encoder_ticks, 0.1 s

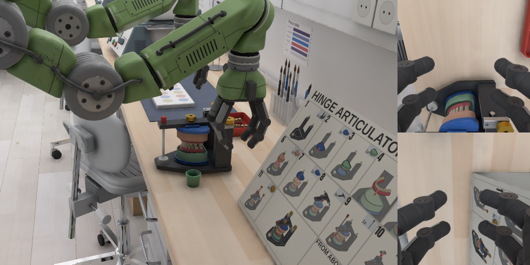R joints -6 -11 54 75 105 165 110, 474 -154 1014, 0 0 -100, 100 2 0, 32, tips 19 -24 146, 18 24 147, -18 23 146, -18 -23 147. L joints 3 -25 75 62 120 148 -67, 459 215 1017, 0 0 -100, 100 -8 0, 60, tips 19 38 146, 18 -38 147, -18 -38 147, -18 38 146. Torso joints 833. Base. Camera 150 -924 1396, 27 87 -41, 96 -28 4
1978,1925,2657,2906,3245,3922,3301,32,19,-24,146,18,24,147,-18,23,146,-18,-23,147,2078,1768,2899,2757,3414,3729,1286,60,19,38,146,18,-38,147,-18,-38,147,-18,38,146,833,0,0,2048

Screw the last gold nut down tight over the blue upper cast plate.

done
